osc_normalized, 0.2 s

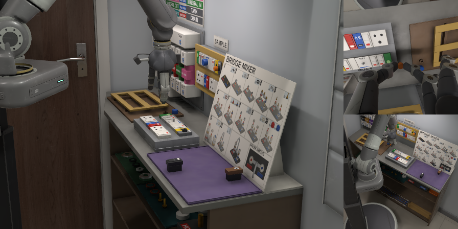R 346 471 109, -3 6 -100, -51 86 7, 11, tips 0 -19 175, 30 107 171, 0 15 178, -30 102 173. Base. Camera 1068 -1284 633, -35 89 -30, 93 36 0

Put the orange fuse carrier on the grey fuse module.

[0.163, -0.251, 0.000, 0.005, 0.011, -0.307, 1.00, 0.000, 0.000, 0.000, 0.000, 0.007, -0.006, 0.000, 0.000, 0.000, 0.000, -0.025, 0.013, 0.000, 0.000, 0.000]
